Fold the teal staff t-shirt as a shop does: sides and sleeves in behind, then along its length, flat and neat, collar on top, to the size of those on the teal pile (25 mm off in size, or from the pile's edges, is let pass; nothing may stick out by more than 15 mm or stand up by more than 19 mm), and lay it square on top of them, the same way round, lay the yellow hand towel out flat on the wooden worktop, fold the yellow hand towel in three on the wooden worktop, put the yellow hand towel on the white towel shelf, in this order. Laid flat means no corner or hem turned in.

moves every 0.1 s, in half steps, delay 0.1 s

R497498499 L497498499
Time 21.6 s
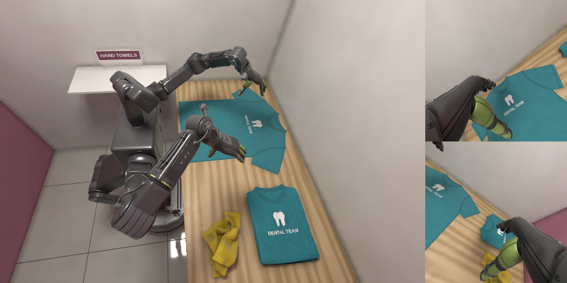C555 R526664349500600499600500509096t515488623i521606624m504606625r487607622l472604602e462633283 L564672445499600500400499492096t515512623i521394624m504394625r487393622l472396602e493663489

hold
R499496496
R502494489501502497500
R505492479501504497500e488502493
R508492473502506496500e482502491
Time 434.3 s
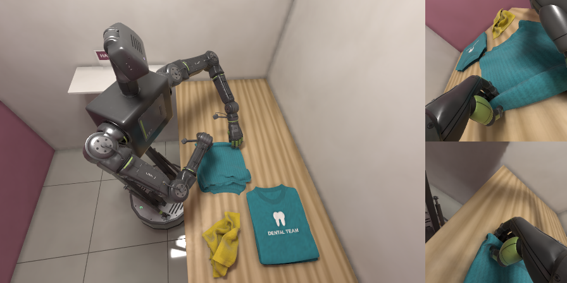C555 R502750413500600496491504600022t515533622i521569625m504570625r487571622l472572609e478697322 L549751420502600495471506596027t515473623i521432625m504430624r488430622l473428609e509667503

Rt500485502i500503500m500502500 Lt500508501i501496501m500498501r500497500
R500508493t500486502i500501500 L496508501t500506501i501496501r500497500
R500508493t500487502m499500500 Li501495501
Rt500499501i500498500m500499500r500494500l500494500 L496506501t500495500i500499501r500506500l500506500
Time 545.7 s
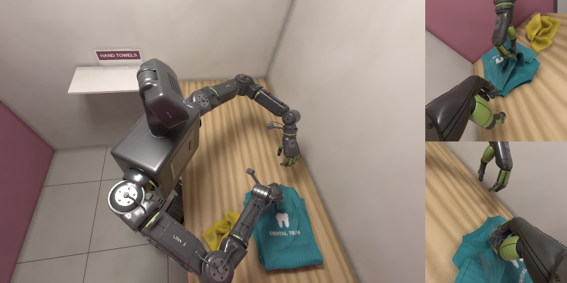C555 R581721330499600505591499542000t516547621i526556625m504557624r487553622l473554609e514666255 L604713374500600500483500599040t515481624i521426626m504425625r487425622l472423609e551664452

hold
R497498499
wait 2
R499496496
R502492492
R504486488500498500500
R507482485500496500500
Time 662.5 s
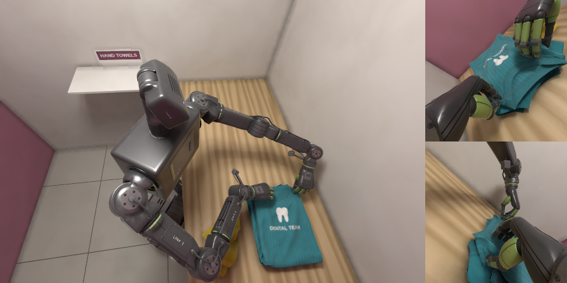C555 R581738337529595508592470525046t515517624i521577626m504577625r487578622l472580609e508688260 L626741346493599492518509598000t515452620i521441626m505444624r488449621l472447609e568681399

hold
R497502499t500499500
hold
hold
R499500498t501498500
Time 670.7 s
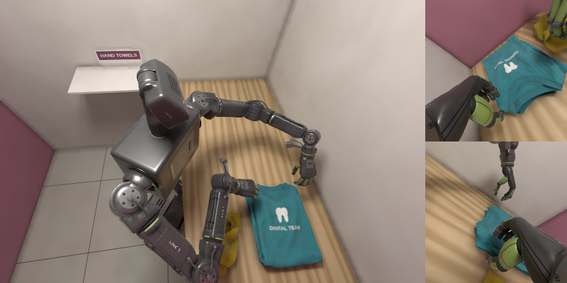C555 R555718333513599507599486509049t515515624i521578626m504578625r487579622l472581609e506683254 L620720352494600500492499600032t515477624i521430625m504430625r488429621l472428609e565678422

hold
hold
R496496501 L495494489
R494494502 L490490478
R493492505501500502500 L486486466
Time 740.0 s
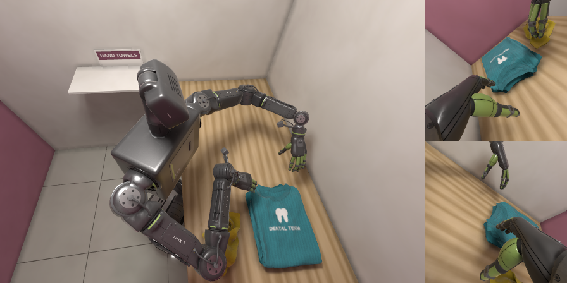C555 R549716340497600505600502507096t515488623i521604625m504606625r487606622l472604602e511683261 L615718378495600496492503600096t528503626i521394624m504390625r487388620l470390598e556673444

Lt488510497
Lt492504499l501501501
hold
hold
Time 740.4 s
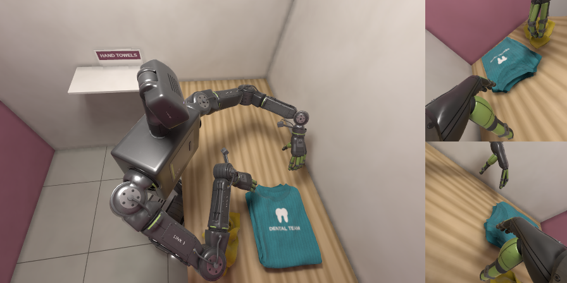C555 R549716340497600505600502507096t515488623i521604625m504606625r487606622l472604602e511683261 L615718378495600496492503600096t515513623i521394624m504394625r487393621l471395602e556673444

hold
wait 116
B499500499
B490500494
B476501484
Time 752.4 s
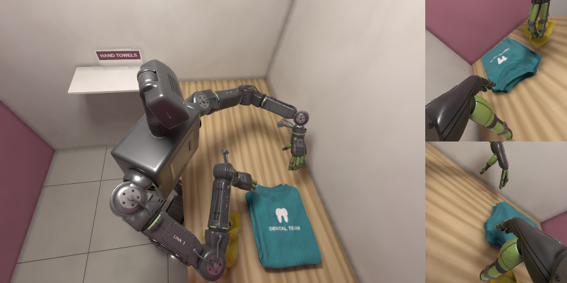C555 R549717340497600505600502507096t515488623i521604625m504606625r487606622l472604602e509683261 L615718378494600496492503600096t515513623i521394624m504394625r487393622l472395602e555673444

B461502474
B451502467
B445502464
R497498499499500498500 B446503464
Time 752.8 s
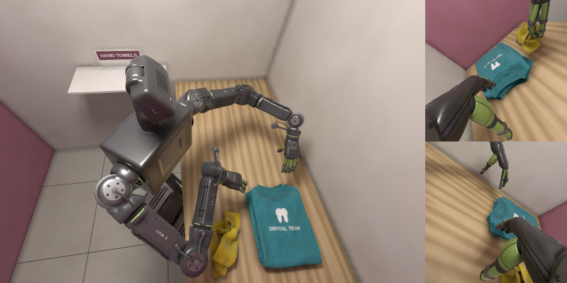C555 R531716341498600506600502499096t515488623i521604625m504606625r487606622l472604602e484683267 L600718374494600497501504600096t515513623i521394624m504394625r487393622l472395602e545672445

B452503467
B463502475
B478501485
hold
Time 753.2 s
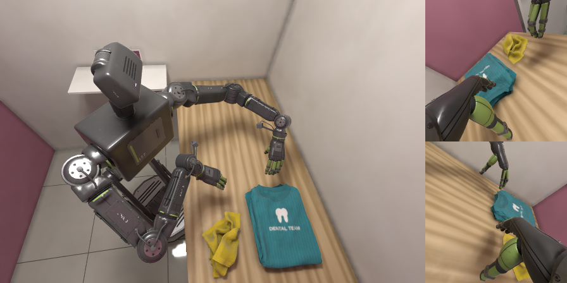C555 R512716345499600505599501490096t515488623i521604625m504606625r487606622l472604602e462683274 L584717371494600497510504599096t515513623i521394624m504394625r487393622l472395602e538673445

hold
hold
hold
hold
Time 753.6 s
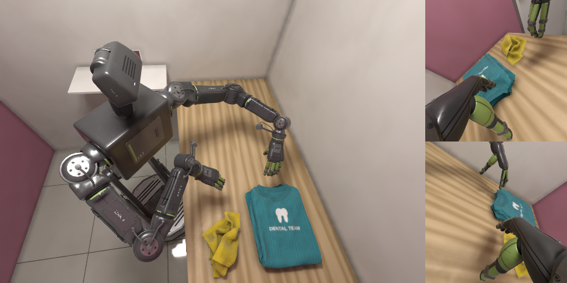C555 R514717344499600505599502490096t515488623i521604625m504606625r487606622l472604602e462683273 L586719369494600497510503599096t515513623i521394624m504394625r487393622l472395602e538673445

hold
hold
hold
hold
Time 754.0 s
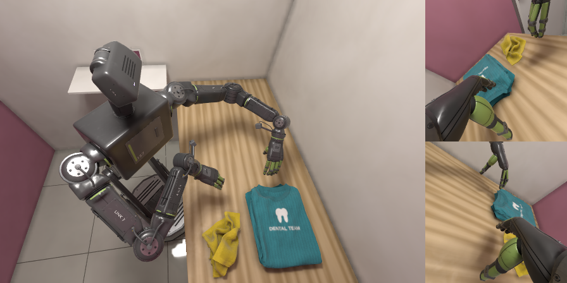C555 R513716345499600505599502490096t515488623i521604625m504606625r487606622l472604602e462683274 L585718370494600497510504599096t515513623i521394624m504394625r487393622l472395602e538673445

hold
hold
hold
hold
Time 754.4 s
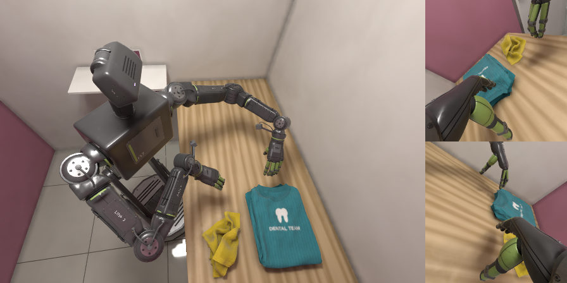C555 R513716344499600505599502490096t515488623i521604625m504606625r487606622l472604602e462683274 L585718370494600497510503599096t515513623i521394624m504394625r487393622l472395602e538673445

hold
hold
hold
R498496489499502498500t500514501i500492500m500491500r500492500l500494503 L493496493500496500500t500490502i500511501m500508500r500509500l501506503
R498494479499502496500t500516501i500488500m500487500r500488500l500492505 L487496487500490500500t500486502i500515501m500512500r500512500l501509505
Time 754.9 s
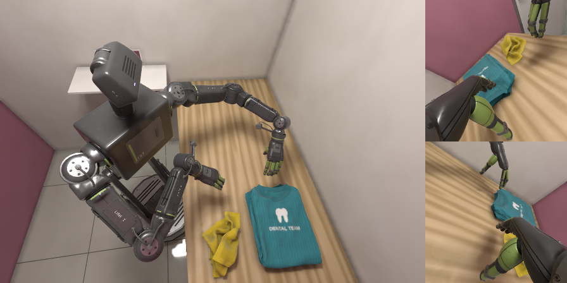C555 R513716344499600505599501489096t515490623i521603625m504605625r487605622l472603603e462683273 L585718369494600497509504600096t515511623i521397625m504395625r487395622l472396603e538673445

R499492467500504493500t500514501i500488500m500488500r500489500 L482496481500482500500t500486501i500514500m500512500r500512500
R501492456499506491500i500496500m500495500r500490500l500494503 L478494474502478499500t500491500i500511500m500512500r500512500l500506503
R502492446497506488500i500497500m500495500r500496500l500495502 L475494466502472499500i500505500m500511500r500511500l500508503
R503492440497508485500m500496500r500496500l500497501 L472496463502468499500i500505500m500505500r500505500l500509503
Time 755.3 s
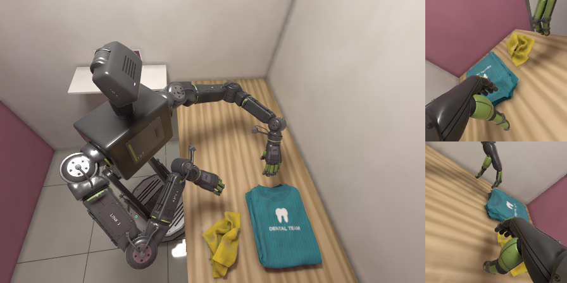C555 R514715334506600503599494486074t515504624i521592625m504593625r487591622l472594608e456683267 L581717364495600497492502600068t515496626i521413625m504411625r487411622l472406608e537672448

R503492440498508487500 L471496461500468500500t500499498m500505500r500504500l500503501
R503494440498508487500 L471496461500466500500t500501500i500503500m500502500l500503500
R503494440497508485500 L471496461500466500500t500484500i499510500m500507499
R501496441497508485500l500499500e455494470 L470496460500466500500t500496500i499500500m500501500l500502500
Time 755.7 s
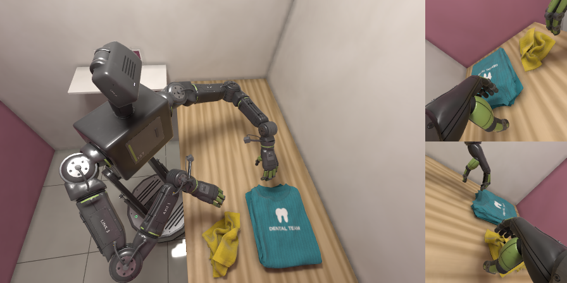C555 R516714319518598501596482479071t515504624i521590625m504590625r487590622l472592608e446682259 L574717355495600497465501594056t515490625i521420625m504418625r487415622l472413609e537673448

R500496444497508488500e459490472 L470496460501466502500i500498500
R502496446497508488500l500499501e460494477 L472496459501466502500t500503499
R501498448498508487500l500499501e458500481 L473496460502468499500
R499500450498508487500t500505500i500494500m500495500r500496500l500494501e456502482 L473498460502466499500t500495500i500506500m500506500r500506500l500507500
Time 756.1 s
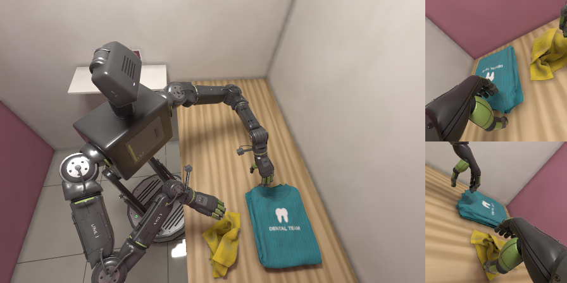C555 R517713307528596497593473474071t515504624i521590625m504590625r487590622l472591609e436681254 L569717346496600497443500582059t515490624i521416625m504416625r487415622l472413609e538675443

R499500450497508488500e459498482 L473498460500466500500t500487500i500512500m500512500r500512500l500513500
R501500451498506489500t500505500i500494500m500495500r500496500 L473500460500466500500i500512500m500512500r500512500l500512500
R501502451499504491500t500505500i500495500m500495500r500495500l500497500 L473502460500466500500t500495500i500502500m500501500r500506500l500504500
R500502454497502492500t500505500m500495500r500495500l500498500 L475504459500466500500t501482496i500509498m500504498r500504500l500503500
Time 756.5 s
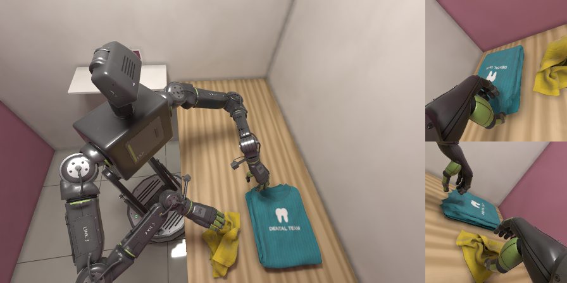C555 R518714298534594495589466471059t515509624i521583625m504584625r487585622l472584609e427680250 L564718338496600496425500567037t515479624i521427625m504427625r487427622l472425609e540680433

R498504455497502492500t500506500i500497500m500499500 L476506461500466500500t499500500i500501500m500501500e507520442
R500506457497502492500t501518498i500491499m500496499 L476510461500468500500t501486497i500510499m500507499
R500508457497504492500t500506500i500496500m500498500 L476512461499468498500t499506502i500499501m500502501
R499510460497504492500t499497500i500501500m500499500 L475516459500466500500t501491498i500504499m500502499
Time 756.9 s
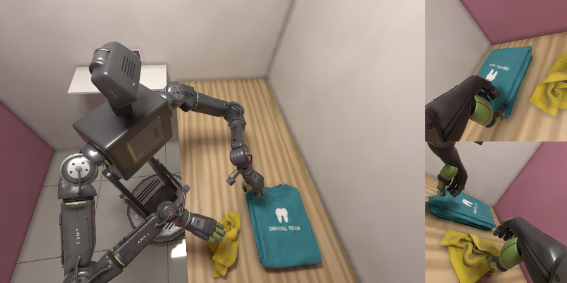C555 R518715288539592492587460470040t516523624i521575625m504580625r487581622l473583609e420680248 L559720329498600496411500546023t516470623i521434625m505431625r487429622l472427609e541685419

R499510460497502492500i500505501 L476518461500466500500t499507502i500496501m499499501
R499510460497502492500 L476518461500468500500
R498512462497502492500t500497500 L476520461500468500500
R498512465497502492500 L476522461499468498500i500499500
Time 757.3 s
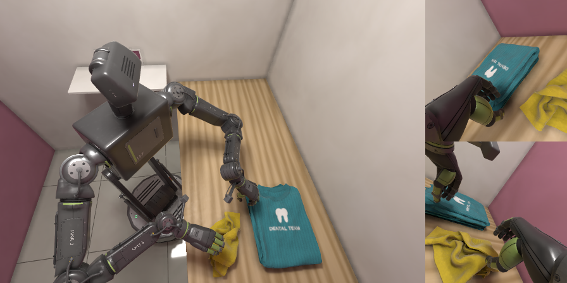C555 R519718279544589489584455470052t515514624i521580626m504580625r487581622l473583609e413680248 L554725320498600495402499522031t515475625i521430626m504430626r487429622l472427609e538691404

R498512472499502491500e482500498 L479520466499470498500
R499510477498502494500 L484516472500476500500
R499506484498502497500 L488510479500482500500e488504462
R498504489498502497500 L491508487500488500500e494498473
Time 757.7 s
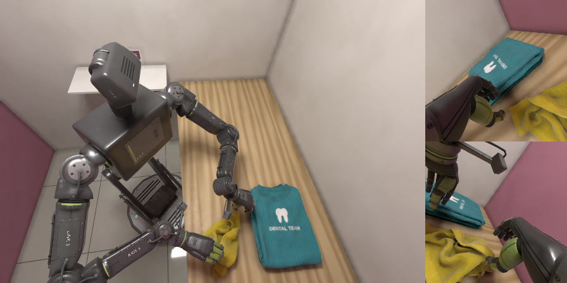C555 R518720273548587487581451469052t515513624i521580626m504580625r487581622l473583609e410681247 L550729314500600495400500503032t515476625i521430625m504430626r487429622l472427609e534694393

L497502495500494500500
R498500501 L498498501
hold
hold
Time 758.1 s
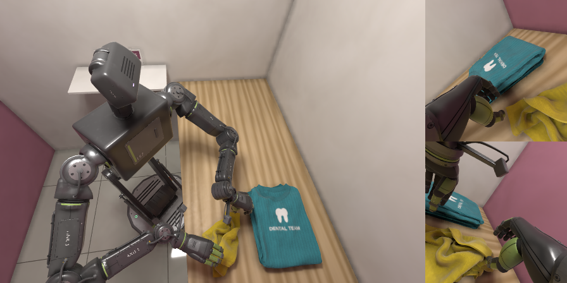C555 R518721272549586487581450469052t515513624i521580626m504580625r487581622l473583609e409681248 L550729313500600495400500500032t515476625i521430625m504430626r487429622l472427609e534694391

hold
hold
R501498504 L499500503
R502498506 L502500503
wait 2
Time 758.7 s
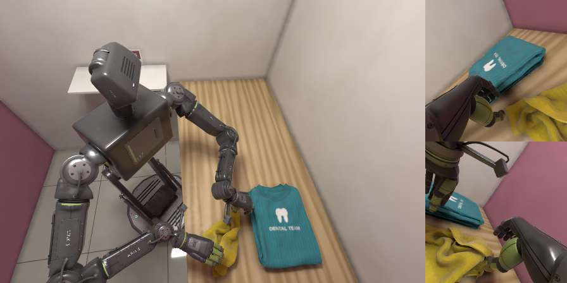C555 R519721272548586487581450469052t515513624i521580626m504580625r487581622l473583609e410681248 L550730313500600495400500501032t515476625i521430625m504430626r487429622l472427609e534694391

L499496503
hold
R500498500t500505500i500495500m500495500r500495500l500496500 L499498503t500503500i500497500m500497500r500497500l500497500
R497500495500496500500 L499500503498498501500
R495504489499492498500t500501500i500499500m500499500r500495500l500496500 L498504501
R494508485498488497500t501509499i500496499m500499500 L497506499
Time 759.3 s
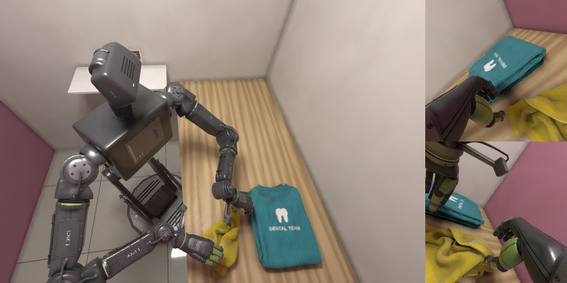C555 R518722271549586488581449471044t515517624i521576626m504576625r487577622l473579609e408680247 L550730313499600495400499500037t514479625i521427625m503427626r487426622l472424609e533694391

R493510483497484495500t500501500i500499500m500499500 L497508499499498503500
R492514481497482495500t501508499i500494499m500497500 L498510501
R493520486497482495500t500497500i500501500m500499500 L500512500501498504500
R495524493497484495500i500501500 L500514500499498506500
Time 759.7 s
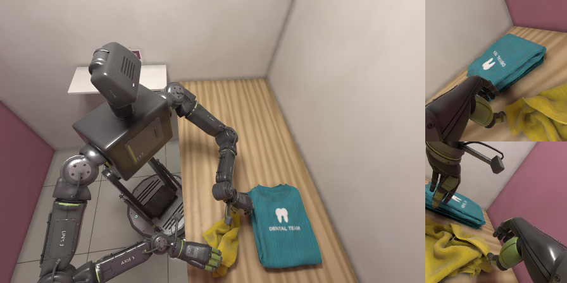C555 R517725267553584492583446483037t516522624i521573625m504575625r487576622l473578609e402680247 L550733312497600495400497498037t514479625i521427625m503427626r487426622l472424609e533695391

R497528499498486497500t499496501 L499514498499498506500
R498532501498488497500 L499514498500498507500
R501530502498490497500 L499514498500498507500
R502522503498490497500 L502514499499498506500
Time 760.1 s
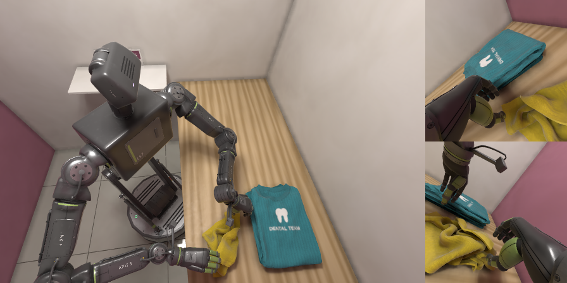C555 R517731266556583496582444491042t515518625i521575625m504575625r487576622l473578609e400684249 L549736311493600495400492497037t514479625i521427625m503427626r487426622l472424609e531696390

R507510503 L502514499499500506500
R516502501499498498500 L500514500499500503500
R523498501 L498514501
R526496502 L498512501
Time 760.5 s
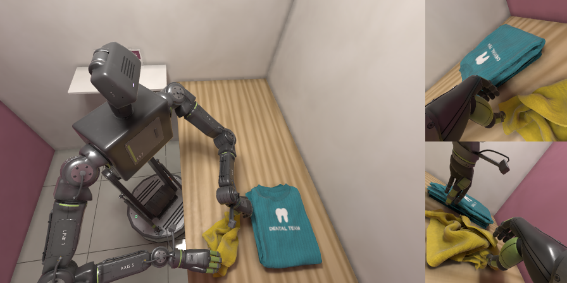C555 R520734266557582497582443495042t515518625i521575625m504575625r487576622l473578609e403686250 L550740311490599494401490496037t514479625i521427625m503427626r487426622l472424609e531697390

R524498500 L501510502
R520498501 L501508502
R511498502 L499504503
R504496502
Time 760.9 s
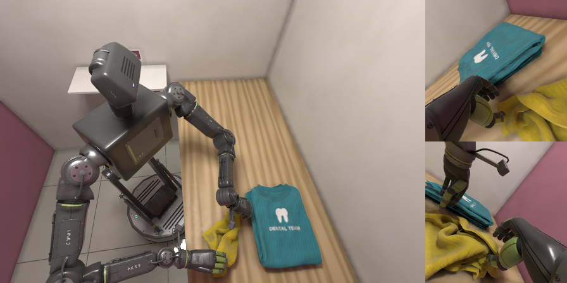C555 R525734266557582497582443495042t515518625i521575625m504575625r487576622l473578609e407687250 L550742311490599494401490496037t514479625i521427625m503427626r487426622l472424609e530698390

hold
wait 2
Rt500504499i500499500r500498500l500497500
Rt501512498i500495499m500498500
Rt500505499i500498500m500499500r500495500l500494500
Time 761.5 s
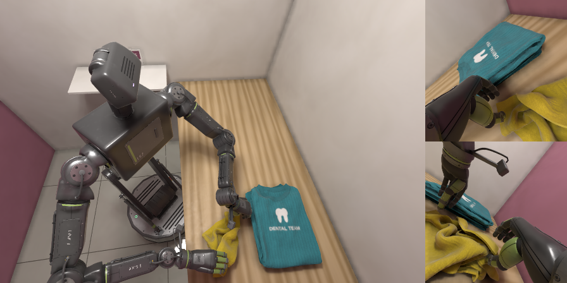C555 R525734266557582497582443495040t515520624i521575625m504575625r487575622l473577609e407687250 L550742311490599494401490496037t514479625i521427625m503427626r487426622l472424609e530698390

Rt501511498i500494499m500497499r500495500
R501498504t500497501i500501501m500500501l500496500
Rt501508499i500496500m500497500r500497500
Rt499495502i500500501m500498501r500501500l500501500
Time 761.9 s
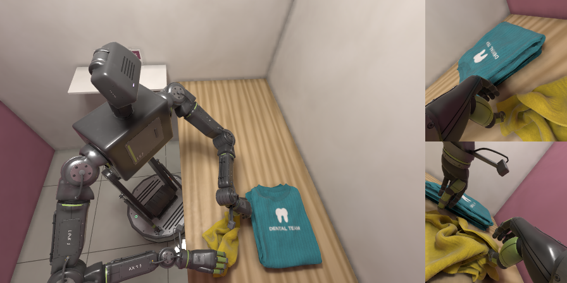C555 R525734266557582497582443495030t516527623i521571625m504573625r487570622l472572609e407687250 L550742311490599494401490496037t514479625i521427625m503427626r487426622l472424609e530698390

Rt500505499i500496499m500498499r500498500l500498500
Rt499496501i500498500m500497500r500499500l500499500
R501496502t500505499i500497499m500498499r500495500l500495500
Rt500499501i500499501m500498501r500497500l500497500
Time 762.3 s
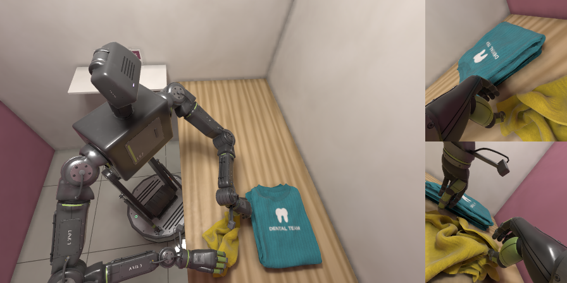C555 R525734266557582497582443495024t515529624i521567625m504570625r487567622l472569609e407687250 L550742311490599494401490496037t514479625i521427625m503427626r487426622l472424609e530698390

Ri500498500m500496500l500498500
Rt501509498i500495499m500497500r500498500l500498500
Rt500499500i500498500m500497500r500500499l500500499
Rt500508498i500496499m500498499r500496500l500496500
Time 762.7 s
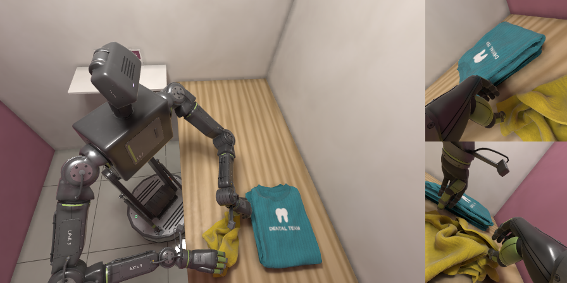C555 R525734266557582497582443495018t516532623i521564625m504566625r487565621l472567609e408687250 L550742311490599494401490496037t514479625i521427625m503427626r487426622l472424609e530698390

R501496504t501519493i499490497m500495498
Rt504533485i499482494m500491497
Rr500498500l500498500
Rt503523488i500485495m500493498r500498500l500497500
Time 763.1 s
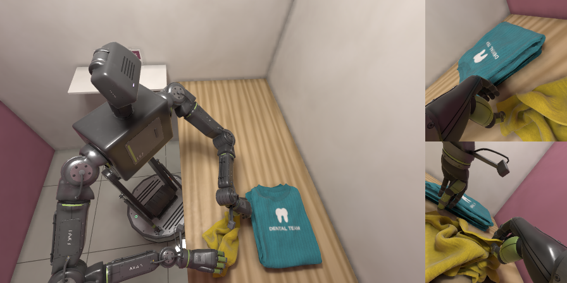C555 R526734266557582497582443495000t516546620i520560624m504559623r487561622l472564609e408686250 L550742311490599494401490496037t514479625i521427625m503427626r487426622l472424609e530698390

Ri500483494r500497500l500497500
Rt504523487i499481493m500495499r500496500l500496500
Rt504525486i498479492m500494498
Rt504525485i498478491m500493498r500497500l500497500
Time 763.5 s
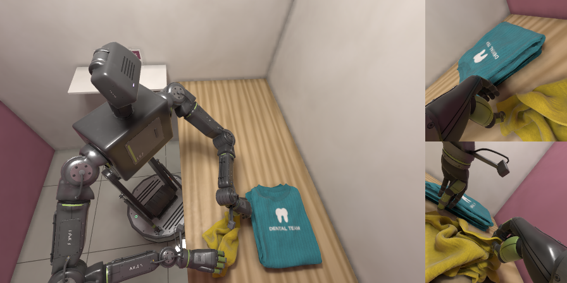C555 R526734266557582497582443495000t515547619i521560625m504557623r487558622l472559609e408687250 L550742311490599494401490496037t514479625i521427625m503427626r487426622l472424609e530698390

Rt505527483i499477490m501493497
Rt505527483i497477490m501492497r500497500l500498500
Rm501491497l500498500
Rt506526484i497477490
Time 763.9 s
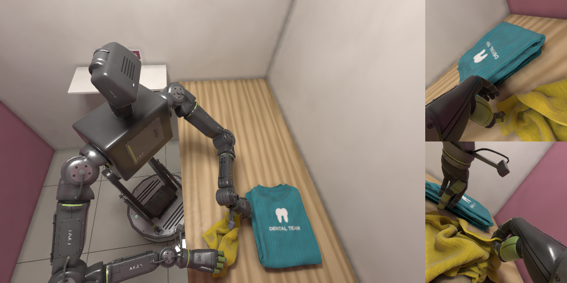C555 R525734266557582497582443495000t516549619i526558625m504557623r487555622l472557609e408687250 L550742311490599494401490496037t514479625i521427625m503427626r487426622l472424609e530698390

Rt504527483r500499500l500498500
Rm500491496r500499500
Rt505528483m500490496
Ri494477490r500499500l500499500
Rt505528482r500499500
Rt505529482i495476489r500498500l500498500
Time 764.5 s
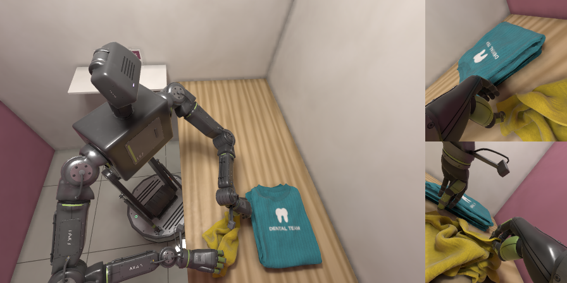C555 R525734266557582497582443495000t515550620i523558626m503556624r487553622l472555609e408686250 L550742311490599494401490496037t514479625i521427625m503427626r487426622l472424609e530698390

Rt506529481i497475488m502490495
hold
hold
Rm501489495 L498500501
L498504501
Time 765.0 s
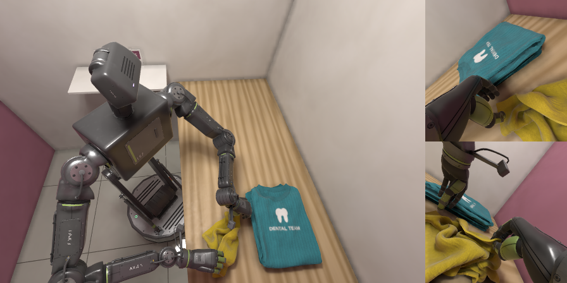C555 R525734266557582497582443495000t514550620i522558626m504556624r487551622l472553609e408686250 L550742311490599494401490496037t514479625i521427625m503427626r487426622l472424609e530698390

L499508503
L499512503
L500516500
L500518500
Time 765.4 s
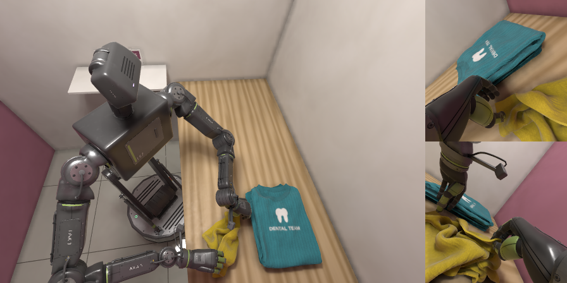C555 R525734266557582497582443495000t514550620i522558626m503556624r487551622l472553609e408686250 L550745310490599494401490496037t514479625i521427625m503427626r487426622l472424609e529699390

L499516503
L498514501
L498510501
L499506503
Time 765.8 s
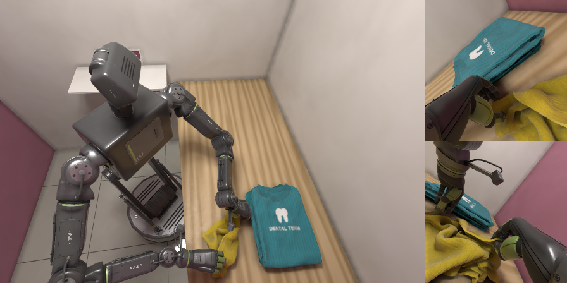C555 R525734266557582497582443495000t514550620i522558626m503556624r487551622l472553609e408686250 L550749310490599494401490496037t514479625i521427625m503427626r487426622l472424609e528700390

hold
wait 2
L499500503
L501502502
L499504503
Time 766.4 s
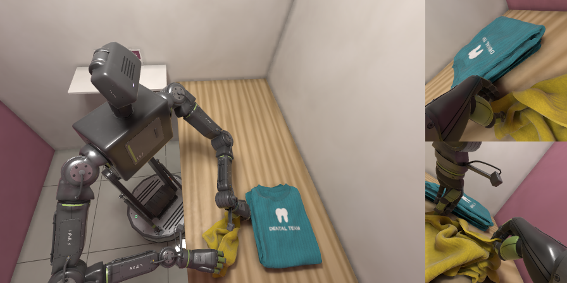C555 R525734266557582497582443495000t514550620i522558626m503556624r487551622l472553609e408686250 L550749310490599494401490496037t514479625i521427625m503427626r487426622l472424609e528701390

L498504501
L498504501
L498504501
L498504501
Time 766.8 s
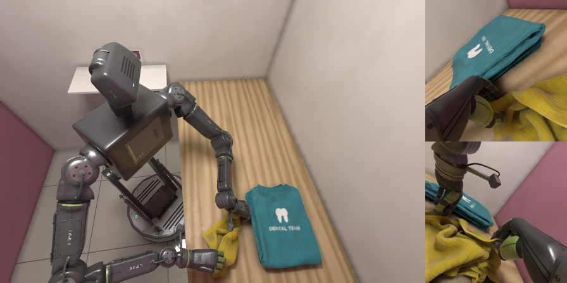C555 R525734266557582497582443495000t514550620i522558626m503556624r487551622l472553609e408686250 L550751310490599494401490496037t514479625i521427625m503427626r487426622l472424609e528701390

L499504503
L499504503
L499504503
L499506503
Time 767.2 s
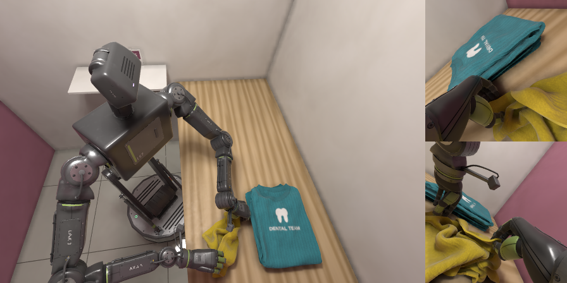C555 R525733266557582497582443495000t514550620i522558626m503556624r487551622l472553609e408686250 L550752310490599494401490496037t514479625i521427625m504427625r487426622l472424609e527701390

Lm501499500
L498504504
L498504504499502503500
L499504503
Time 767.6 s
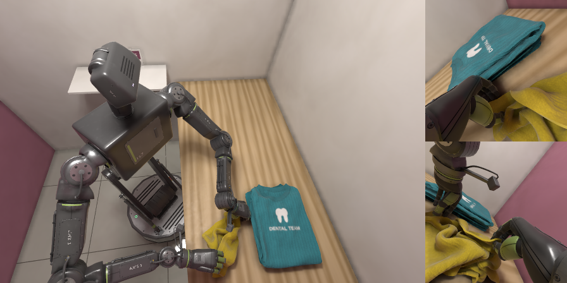C555 R525734266557582497582443495000t514550620i522558626m503556624r487551622l472553609e408687250 L550752310491599494401490496037t514479625i521427625m504427625r487426622l472424609e527701390

hold
hold
hold
L499504503500500500500t501496500i500502500r500506500l500506500
L498504501499500498500t501491498i500504499m500501500
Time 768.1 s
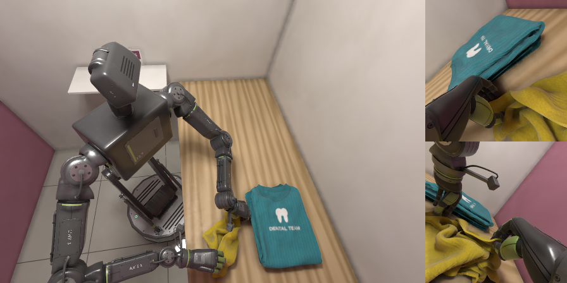C555 R525734266557582497582443495000t514550620i522558626m503556624r487551622l472553609e408687250 L550752310491599494400491497036t515479625i521427625m504427625r487427622l472425609e527701390

L497504502499500496500t502482495i500509498m500503499
L497502502499500496500t503473491i499514497m500507499r500503500l501503500
L497502502499500496500t504466486i499518495m500510498
Lt503473487i499516495m500510498r500503500l500502500
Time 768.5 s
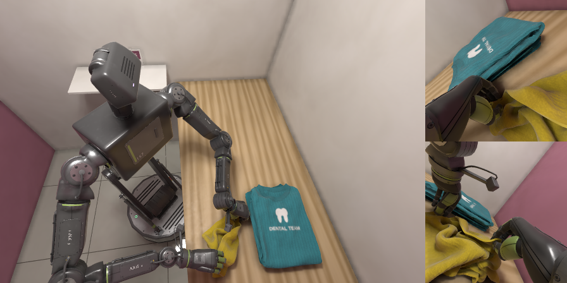C555 R526734266557582497582443495000t514550620i522558626m503556624r487551622l472553609e408687250 L550752310495600494400495497000t517453617i520441623m504434623r487433622l473431609e527702390

Lt501487495i500510497m500507499r500504500l500504500
L499500503t497526509i501491503m500495503r500499500l500499500
L499502503t498525509i501493503m500495503r500499500l500499500
L499502503t498523508l500499500
